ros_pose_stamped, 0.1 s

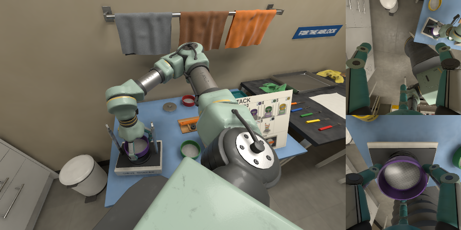R 365 -215 927, 0 0 -100, -99 -15 0, 93, tips 0 -58 147, 47 26 147, -46 26 147. L 477 69 1380, 0 0 -100, 0 -100 0, 142, tips 0 82 147, 71 -41 147, -71 -41 147. Base. Head -54 44. Camera 74 -68 1389, 42 -58 -70, -81 -59 0
right_pose: {position: {x: 0.3647, y: -0.2150, z: 0.9272}, orientation: {x: -0.758, y: 0.652, z: 0.002, w: 0.001}}
right_gripper: {position: 0.0932}
right_thumb: {thumb_x: 0.0000, thumb_y: -0.0576, thumb_z: 0.1465}
right_index: {index_x: 0.0470, index_y: 0.0256, index_z: 0.1467}
right_middle: {middle_x: -0.0457, middle_y: 0.0263, middle_z: 0.1467}
left_pose: {position: {x: 0.4767, y: 0.0688, z: 1.3799}, orientation: {x: -1.000, y: 0.000, z: 0.000, w: 0.000}}
left_gripper: {position: 0.1421}
left_thumb: {thumb_x: 0.0000, thumb_y: 0.0820, thumb_z: 0.1466}
left_index: {index_x: 0.0711, index_y: -0.0410, index_z: 0.1465}
left_middle: {middle_x: -0.0711, middle_y: -0.0410, middle_z: 0.1465}
base: {forward: 0.0000, left: 0.0000, turn_left: 0.000}
head: {pan: -0.942, tilt: 0.768}

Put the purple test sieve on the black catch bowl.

right_pose: {position: {x: 0.3646, y: -0.2144, z: 0.9258}, orientation: {x: -0.758, y: 0.652, z: 0.002, w: 0.001}}
right_gripper: {position: 0.0783}
right_thumb: {thumb_x: 0.0000, thumb_y: -0.0452, thumb_z: 0.1463}
right_index: {index_x: 0.0316, index_y: 0.0159, index_z: 0.1447}
right_middle: {middle_x: -0.0304, middle_y: 0.0174, middle_z: 0.1450}
left_pose: {position: {x: 0.4767, y: 0.0689, z: 1.3800}, orientation: {x: -1.000, y: 0.000, z: 0.000, w: 0.000}}
head: {pan: -0.939, tilt: 0.767}
